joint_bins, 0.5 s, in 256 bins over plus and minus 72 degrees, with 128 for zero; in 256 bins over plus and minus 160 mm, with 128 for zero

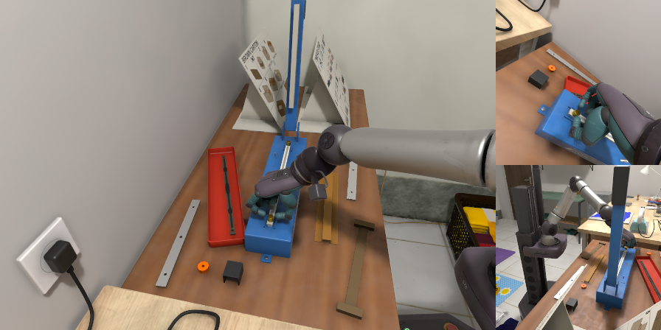R joints -35 36 -73 103 72 41 -57, 570 -147 74, 6 -1 -100, 97 -23 6, 10, tips 17 29 107, 18 65 108, 7 43 73, -10 40 65, -22 40 58. Torso joints 516. Base. Camera 607 360 596, 1 -81 -59, -100 1 -4

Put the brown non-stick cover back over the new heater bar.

126 126 124 127 124 130 131 37 128 126 128 128 130 128 128 128 128 128 128 130 129 127 129 128 128 128 128
